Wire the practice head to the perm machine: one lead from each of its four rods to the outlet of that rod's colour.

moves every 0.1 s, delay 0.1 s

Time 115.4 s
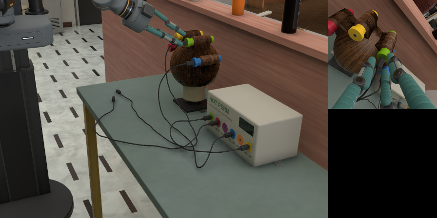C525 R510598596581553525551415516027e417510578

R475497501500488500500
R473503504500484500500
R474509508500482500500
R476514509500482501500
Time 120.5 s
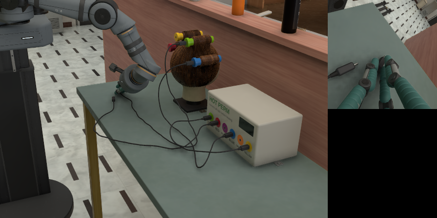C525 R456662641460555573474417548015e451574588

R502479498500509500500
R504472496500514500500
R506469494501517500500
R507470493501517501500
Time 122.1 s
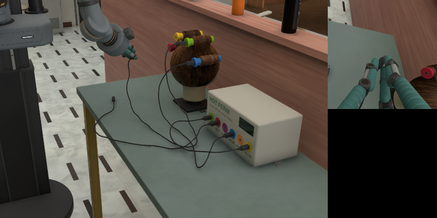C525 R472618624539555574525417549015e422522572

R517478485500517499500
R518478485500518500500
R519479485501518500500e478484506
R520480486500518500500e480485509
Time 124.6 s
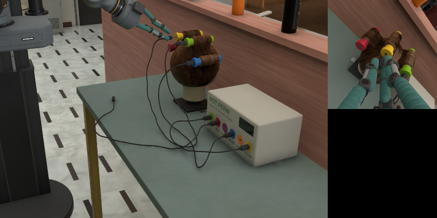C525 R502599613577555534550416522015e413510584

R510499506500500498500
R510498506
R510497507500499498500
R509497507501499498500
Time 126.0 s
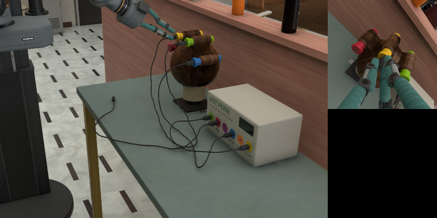C525 R505599614577555533550416522015e414510585

hold
R498500499500500500500
R498500499500500500512
R499499500
R500499500
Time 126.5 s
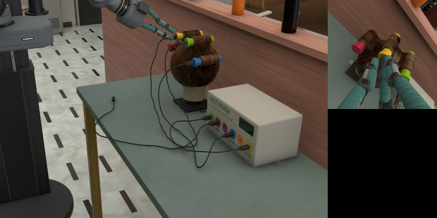C525 R504598614577554533550416522025e414510585

hold
R501501500
hold
hold
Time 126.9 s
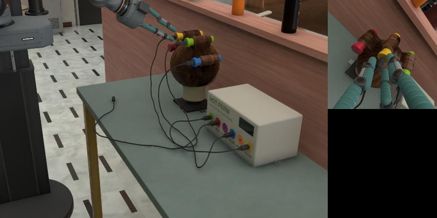C525 R505599614577555533550416522028e414511585

hold
hold
R495498498500499500500
R488496495500497500500
R479496491500492500500
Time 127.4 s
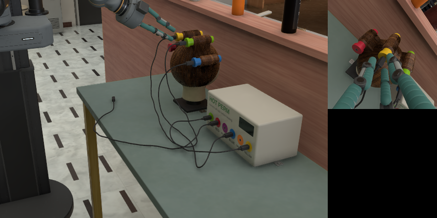C525 R502598613576555535549416523028e413509583

R472499489500488500500
R469505489500485500500
R468512490500483500500
R468519491501483501500
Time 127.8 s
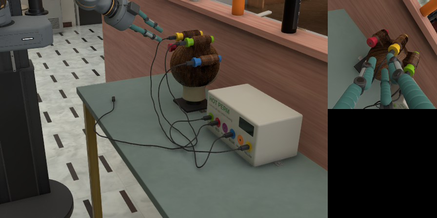C525 R490599609568554549543416533028e409509574

R470522492501483501500
R472525493500482501500
R474526494500482500500
R475528495500483500500
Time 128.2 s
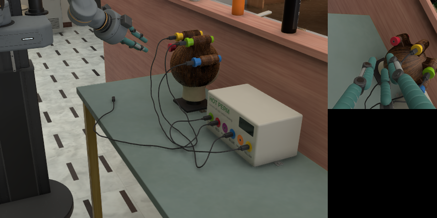C525 R477610606553554565534416543028e414516564

R476529496500483501500
R478529497500483501500
R479530497500483500500
R480531498500483500500
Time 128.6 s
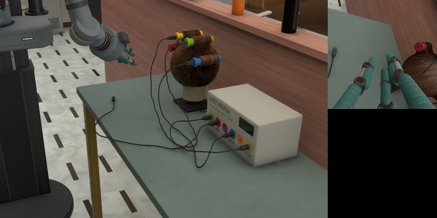C525 R467622605535554577522416550028e421528556

R480532500500483500500
R482532501499483500500
R483531502499484500500
R484532503499484501500e514535500
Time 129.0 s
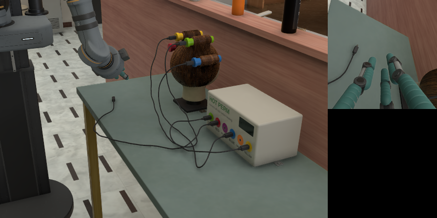C525 R458638605511554583507416554028e428542552

R485534504500483501500
R487534507499484500500
R490531509499487500500
R494522508499491500500
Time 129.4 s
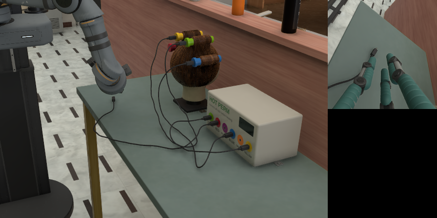C525 R453652609492554584495416554028e435558555

R496513505499495500500
R499506502
hold
hold
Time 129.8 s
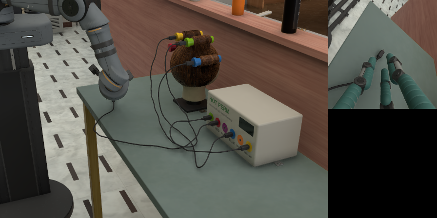C525 R453654609490554583494416554028e436561556

hold
R499503504
R498506510
R497510517500501499500
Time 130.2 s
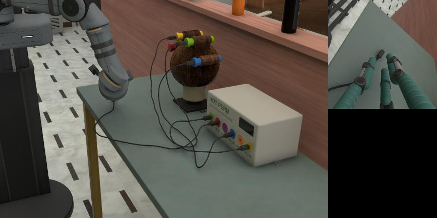C525 R452655611490555583494416554028e437562557

R497513522
R497514522
R497512519
R499508512
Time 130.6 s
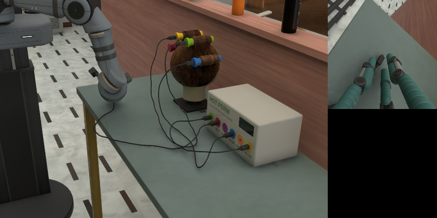C525 R451661621491555583494416554028e439565563

R499505507500500500472
R500504503
R500504502
hold
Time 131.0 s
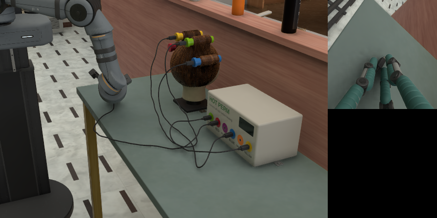C525 R451662622491555583493416554017e439567565

hold
hold
hold
hold
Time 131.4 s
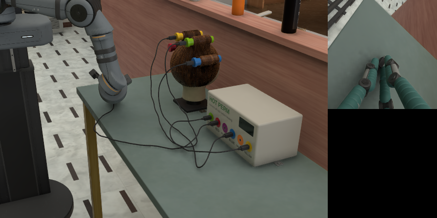C525 R451663622491555583493416554015e439567565

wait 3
R501495500500503500500
R502487500500506500500
R503477500500510500500
R505469500501514500500
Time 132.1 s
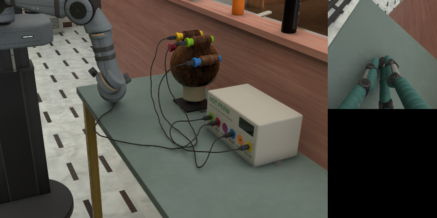C525 R452659622496555584497416555015e437560564

R507467500501517500500
R509468499501517500500e482468499
R511470499501517500500
R512471499501517500500
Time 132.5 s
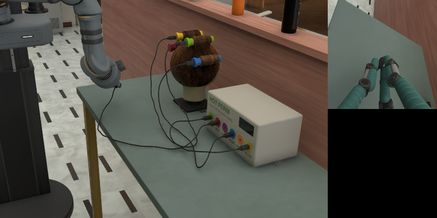C525 R455645622517555582510417554015e430545564

R514471499501517500500
R516471499501518500500
R518472500501518500500
R520473500501518500500
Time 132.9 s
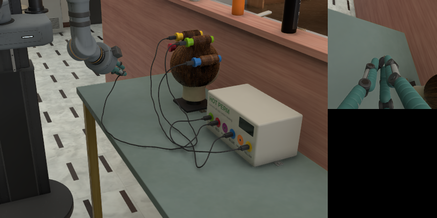C525 R462631621541555573526416548015e424533568

R522475500501518500500
R523476500500518500500
R524478500500518500500
R525479501500518499500
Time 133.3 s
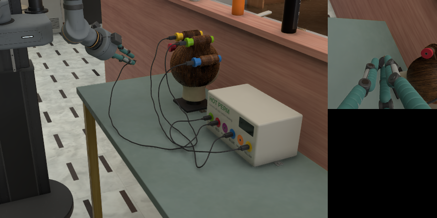C525 R471622621557555562537416540015e419522577

R527481502500517499500
R528484503500517500500
R530487505500518500500
R529490507500517500500
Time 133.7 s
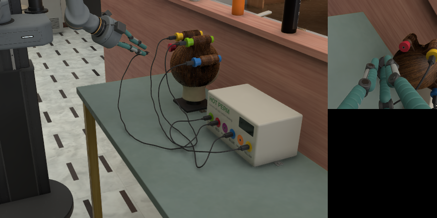C525 R484613622572554543547416527015e415517587

R523493507500512499500
R515497505500506499500
R508499502500503500500
hold
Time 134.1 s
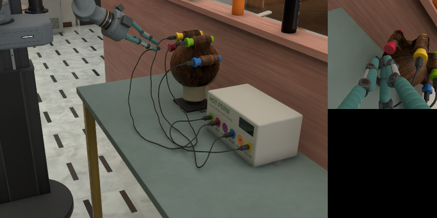C525 R491612624577554534549416522015e416516593

hold
hold
hold
hold
hold
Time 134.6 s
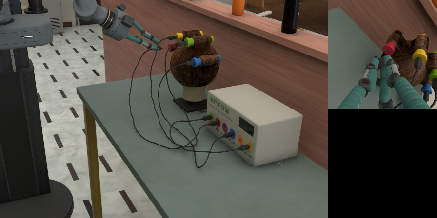C525 R491612624577554534550416522015e416516594

hold
R503501501
R507501502500499500500
R510501504
R512501505499499499500
R512501505
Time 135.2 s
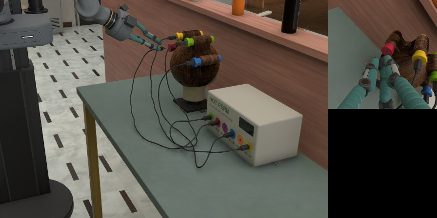C525 R494612625577554535549416522015e418517594

R512500505
R511498506501500499500
R511497506501500498500
R511497506501499497500
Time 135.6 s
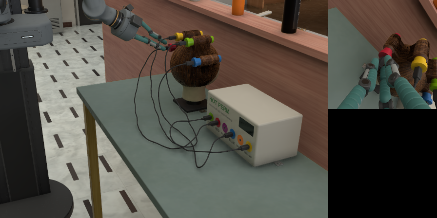C525 R499612627577554535549416523016e420519595

R510496506
hold
hold
hold
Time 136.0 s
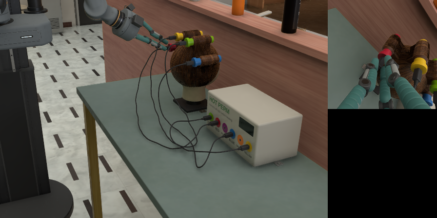C525 R499612627576554535549416523015e421519595

hold
R506498503501500498500
R502499500500500499500
R500500499
R499500499
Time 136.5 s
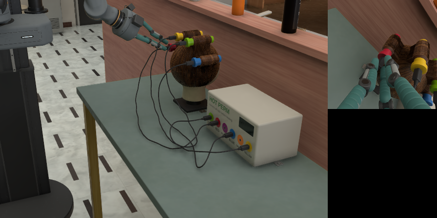C525 R499612627577554535549416523015e420518595

R498500499
hold
hold
hold
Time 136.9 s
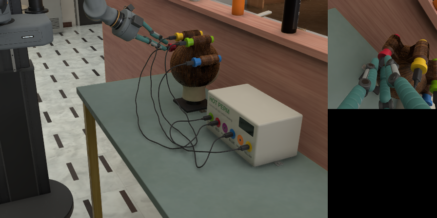C525 R499612627577554535548416523015e420519595

R500499499500500501512
hold
R501500500
R500501501
hold
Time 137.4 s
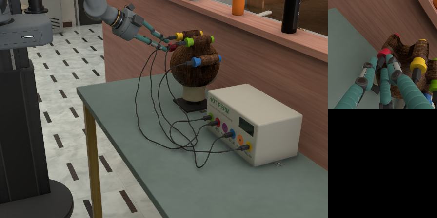C525 R499612627577554535549416523028e420518595

hold
hold
hold
R496497498
R491493495
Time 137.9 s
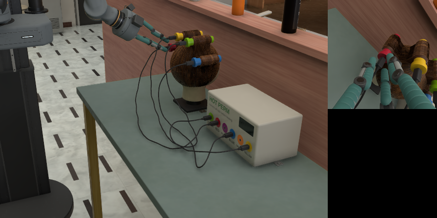C525 R499612627576554535549416523028e420518595

R483486491
R476481489
R472478488
R472478487
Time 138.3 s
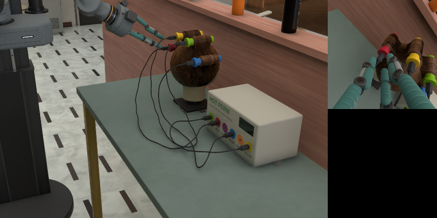C525 R489604623577554534549416523028e411510591

R473478487
R476479489
R482483491
R488490495
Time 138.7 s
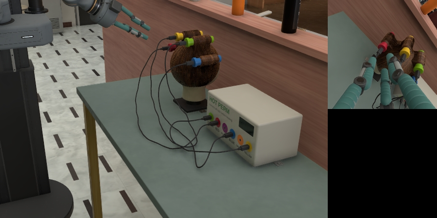C525 R479596618577554534549416523028e399502586

R495496498
hold
R500500500
hold
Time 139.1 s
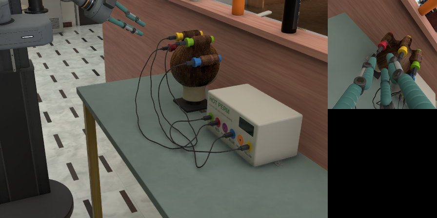C525 R477594617577554535549416523028e397501586

hold
hold
hold
hold
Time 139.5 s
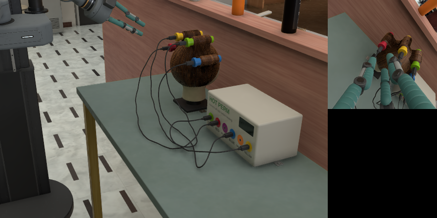C525 R477594617577554535549416523028e397501585

hold
hold
hold
hold
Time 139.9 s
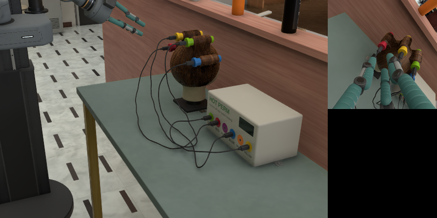C525 R477594617577554535549416523028e397501586

done
